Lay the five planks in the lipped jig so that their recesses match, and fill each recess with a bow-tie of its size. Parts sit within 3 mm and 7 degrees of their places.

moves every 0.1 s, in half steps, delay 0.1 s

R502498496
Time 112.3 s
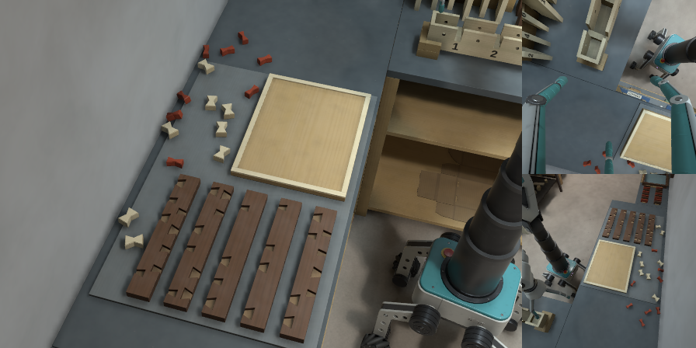C551 R623797666500600500457500410175t500404700i583548700m417548700e709690662

B501504501
B503513505
B505526511
B507540516
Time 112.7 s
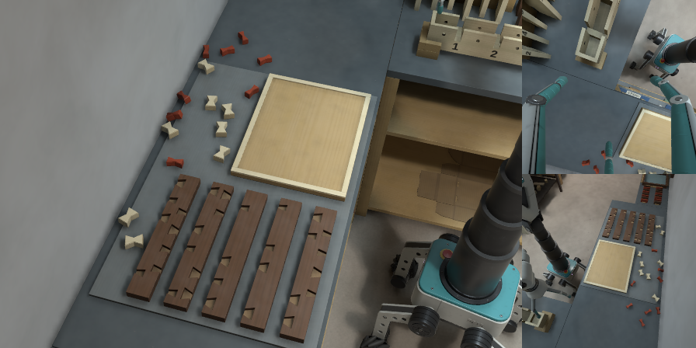C551 R621797664500600499458499409175t500404700i583548700m417548700e707690660

R492492484 B509551520
B511559523
B512563525
B512565526
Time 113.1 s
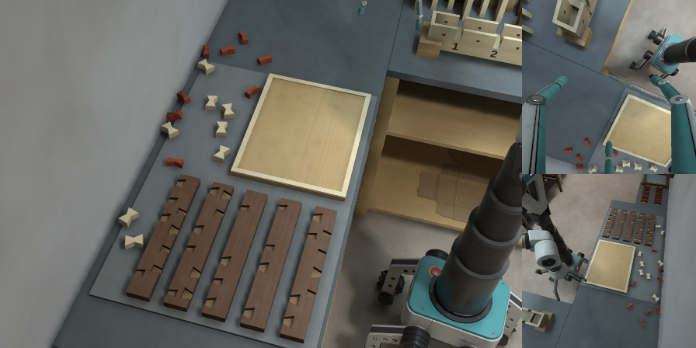C551 R599797641500600500463500407175t500404700i583548700m417548700e687689645

B512563526
B511558524
B510551521
B508542517
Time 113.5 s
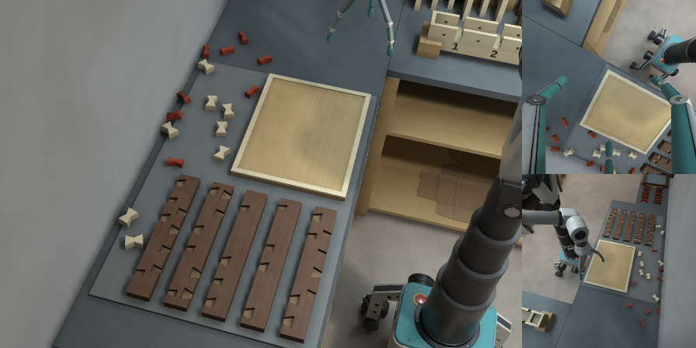C551 R575796612501600500470500405175t500404700i583548700m417548700e663690624

B506530513
B503517508
hold
hold
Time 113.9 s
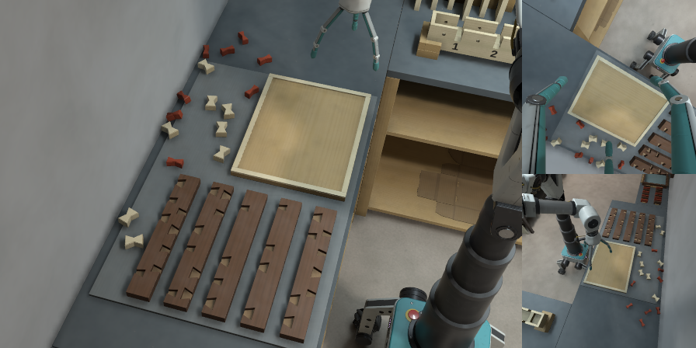C551 R566796600501600500473500404175t500404700i583548700m417548700e652691612

hold
hold
hold
hold
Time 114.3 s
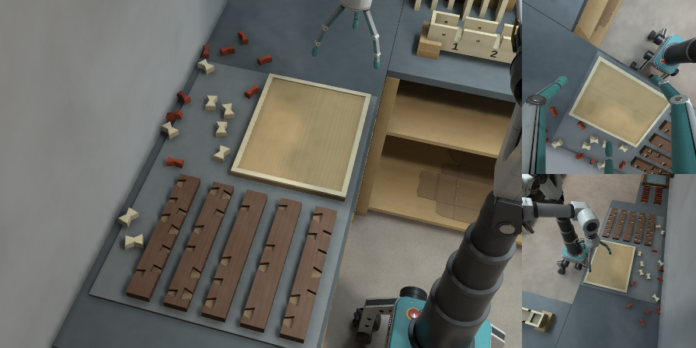C551 R567797603500600499473499404175t500404700i583548700m417548700e652691613

hold
hold
hold
hold
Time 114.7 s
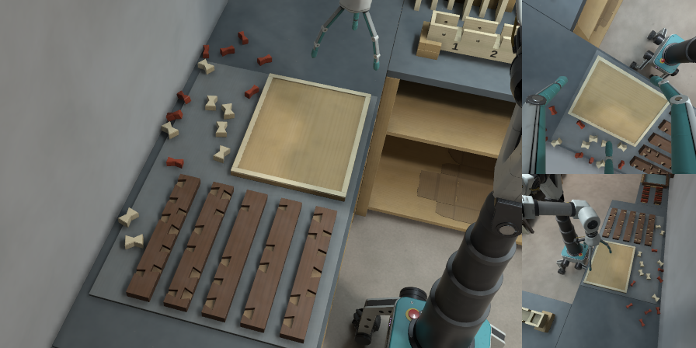C551 R566797601500600500473500404175t500404700i583548700m417548700e651690612

hold
hold
R504496500500502500500
R508494502500504500500
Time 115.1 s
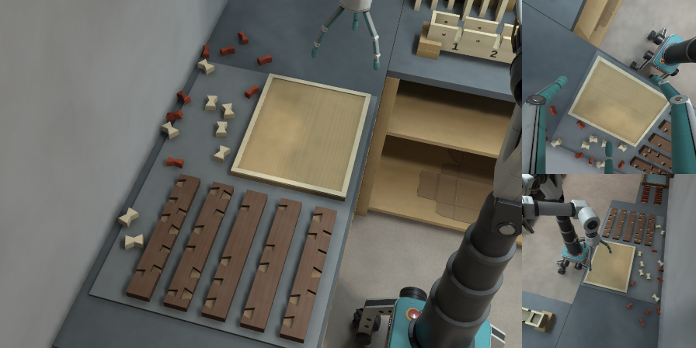C551 R566797601500600500473500404175t500404700i583548700m417548700e652690612

R514494506498506500500
R518494510496510500500
R522494514496512498500
R526494515494514498500
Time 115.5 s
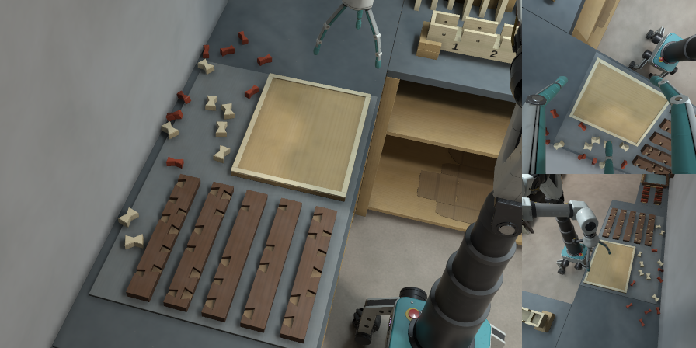C551 R569796603500600498468498405175t500404700i583548700m417548700e655693613

R530496513494516498500
R532496513492518498500
R536498509490518498500
R536500507488520498500
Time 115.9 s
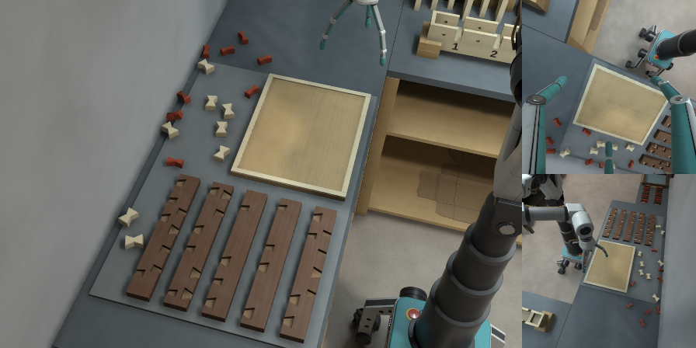C551 R574796606501600494460495409175t500404700i583548700m417548700e661696614

R536504501486520496500
R534508495484520496500e540564509
R532512487482518494500e534574509
R528514477478516494500e534580507
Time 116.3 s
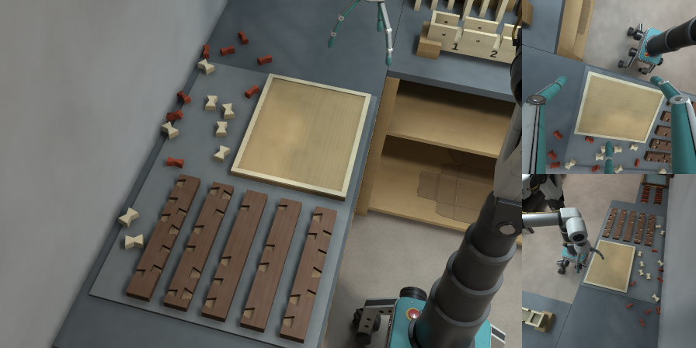C551 R580797606501599485449487415175t500404700i583548700m417548700e668705615

R521516468476514494500e526584505
R513516458474510495500e512590506
R501518450474506497500
R489518442472500499500
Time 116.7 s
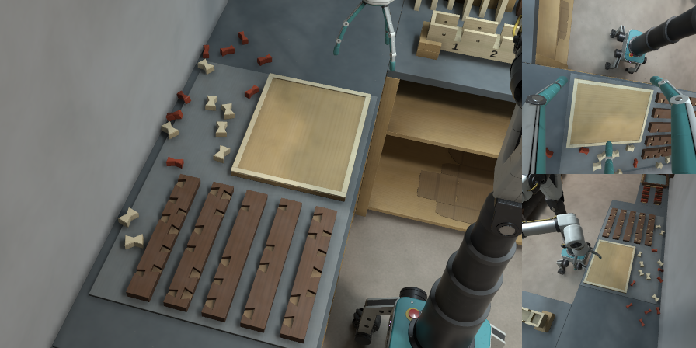C551 R583800599502595470442477422175t500404700i583548700m417548700e673719616

R475520434470496503500e480608498
R457518425470488507500e458596497
R438514419472482511500e444578495
R424512407472476517500e428586491
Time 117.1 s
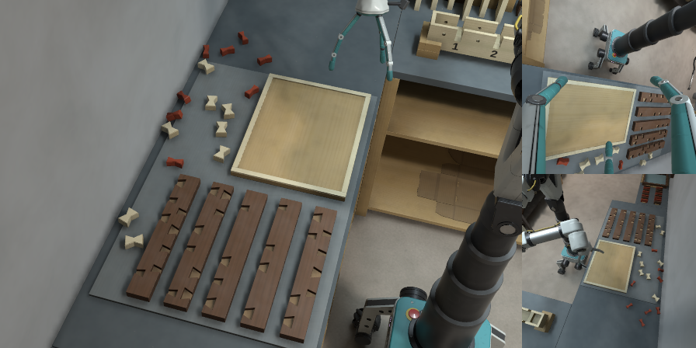C551 R577804585502588452447460425175t500404700i583548700m417548700e667742616

R410504400472470521500e414586486
R398498392474466525500e400576482
R390488382477462528500e384566476
R386478374481458530500e375548472
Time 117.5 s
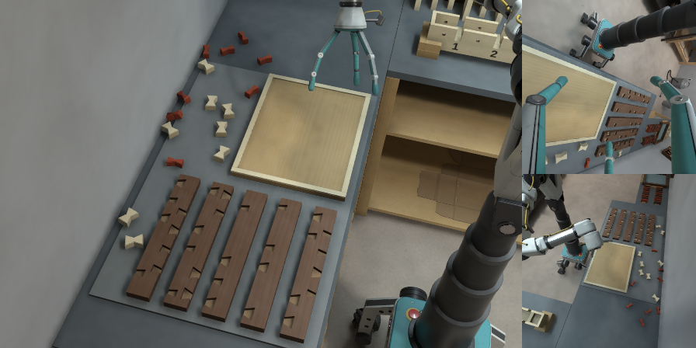C551 R562804569501580440465445425175t500404700i583548700m417548700e655753614

R387466366483454530500e367534467
R391456360487452530500e361514463
R397448356491452530500e359500457
R405440354495450532500e359480453
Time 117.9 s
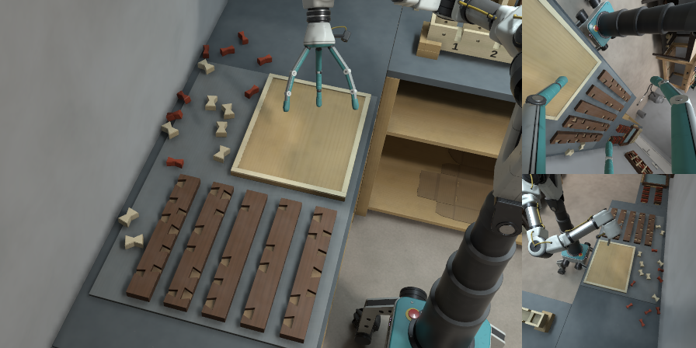C551 R542798546506574433497433426175t500404700i583548700m417548700e631760608

R415434354499450532500e361466447
R425432355505450530500e367450443
R435430357509450530500e371436436
R445430363513450528500e381424432
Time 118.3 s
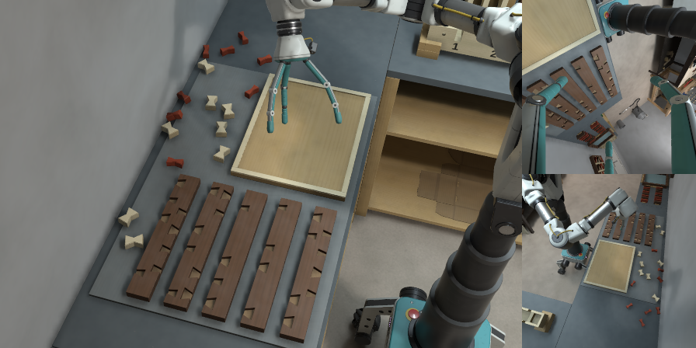C551 R528787521513576436531436430175t500404700i583548700m417548700e605756599

R455430369515452528500e389412428
R464434377517454528500e403410426
R470438387519456526500e415404424
R476442396523458526500e426398423
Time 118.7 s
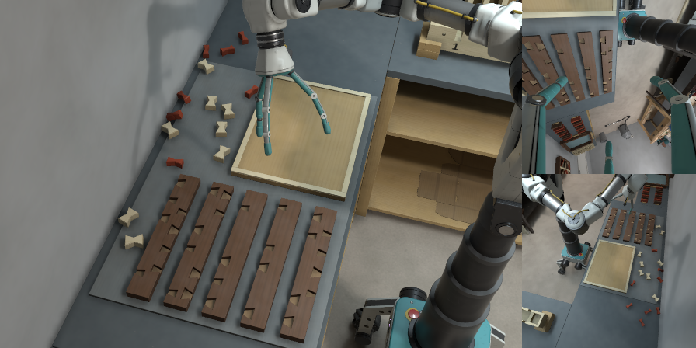C551 R520776500517583448561449439175t500404700i583548700m417548700e585741586

R482446406524460524500e436398421
R484450414526464523500
R489454424526466521500e461404425
R489460434524470522500e469402427
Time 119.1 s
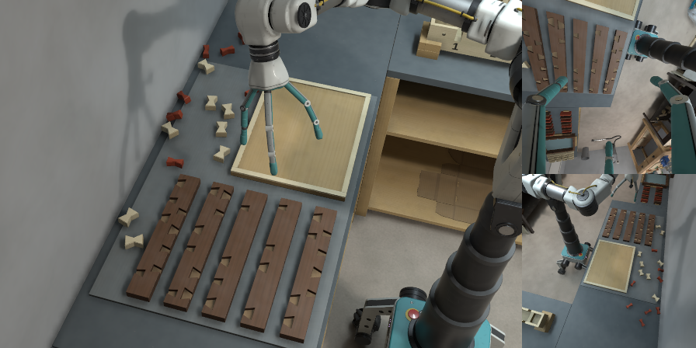C551 R516768485516592465580467450175t500404700i583548700m417548700e572724572

R491462444524472520500e479406432
R493466450524474518500e485420432
R493466458524478516500e489426434
R491472464522480516500e493434440
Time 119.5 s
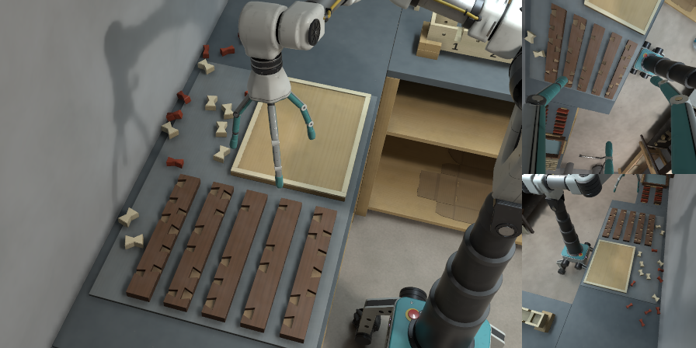C551 R514762477510598481591483461175t500404700i583548700m417548700e568708559

R493474470520484514500e497444448
R496478476518486512500e499454454
R496480482516488510500e501462462
R498484484512492508500e501470468
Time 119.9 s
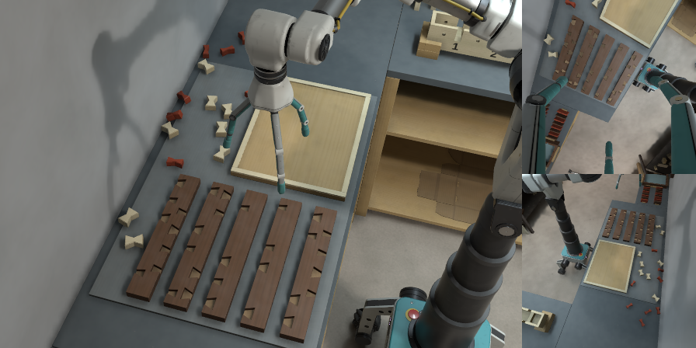C551 R512758473504600494595495469175t500404700i583548700m417548700e567697549

R498488488510494506500e501476474
R500492490506496504500e502484484
R500494494
hold
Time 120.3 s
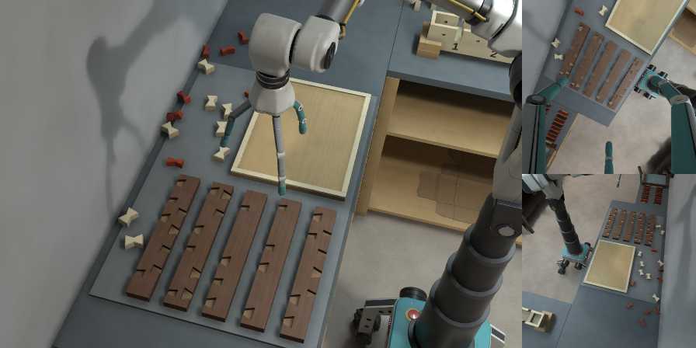C551 R511757472501600500596499472175t500404700i583548700m417548700e567692544

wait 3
R502496496
R504496494
R504496492
hold
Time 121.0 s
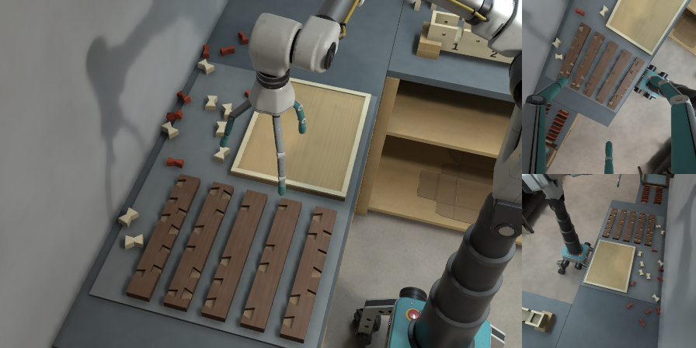C551 R511756471500600500596500473175t500404700i583548700m417548700e567691544

hold
hold
hold
R502502498e496512500
R502508498e492536502
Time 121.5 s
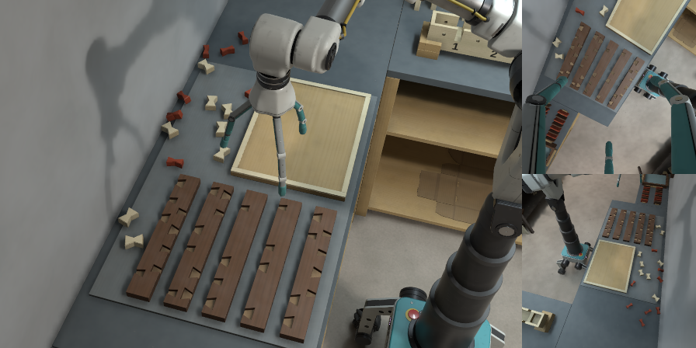C551 R511756471500600500596500473175t500404700i583548700m417548700e567691543

R502520498e486560504
R502532498e484580504
R500542498e484588502
R502554496e484596500
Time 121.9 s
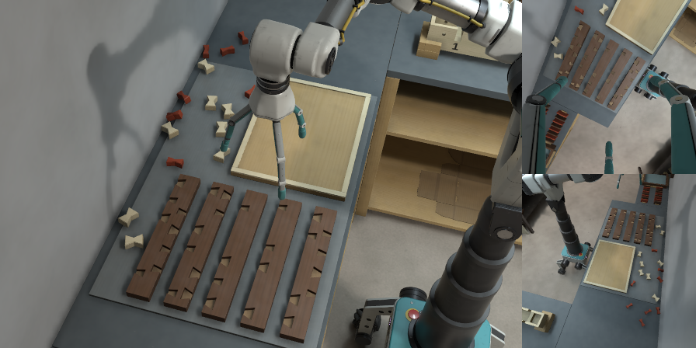C551 R511761471500600500596500473175t500404700i583548700m417548700e565703544

R502560496e486596500
R502560496e488592500
R502558498e488586500
R502548498e490572498
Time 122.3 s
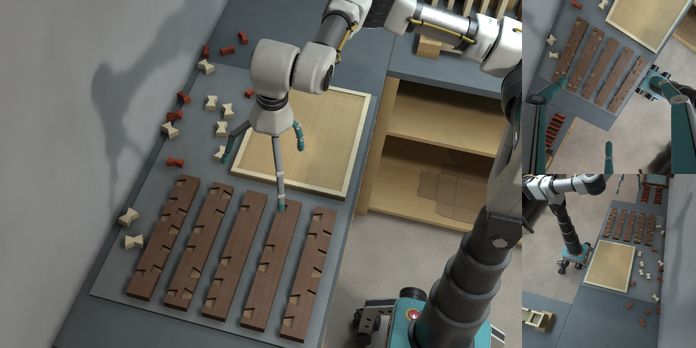C551 R511772471500600500596500473175t500404700i583548700m417548700e563719544

R502550498e490572498
R500552496e490574498
R500556496e488580498
R500554498e488576500
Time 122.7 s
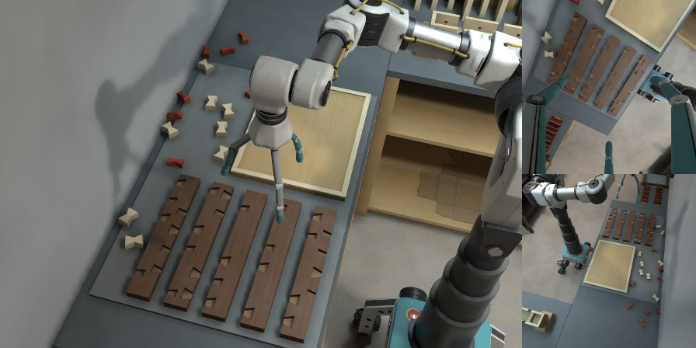C551 R511780471500600500596500473175t500404700i583548700m417548700e561729544

R502554498e488576502
R502554498e486576502
R502556498e486576500
R502552496e486572500
